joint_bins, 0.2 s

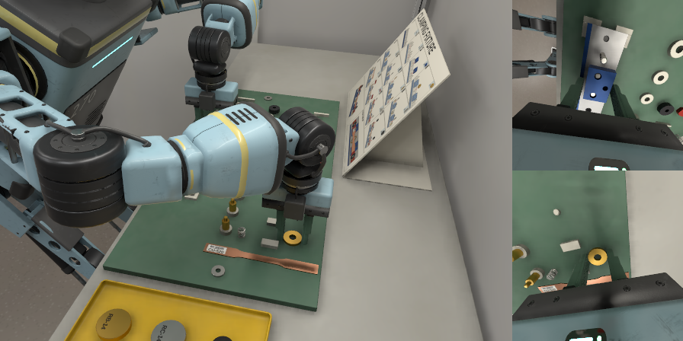R joints 125 35 -98 81 94 -84 -45, 602 -226 845, 0 0 -100, 100 0 0, 33. L joints 136 23 -103 124 -84 77 9, 369 53 861, 0 0 -100, 100 1 0, 50. Torso joints 336. Base. Camera 633 -755 1385, -15 78 -61, 98 21 3

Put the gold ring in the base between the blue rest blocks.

130 128 129 128 129 126 128 1 129 128 129 128 130 129 128 131 128 128 128 128
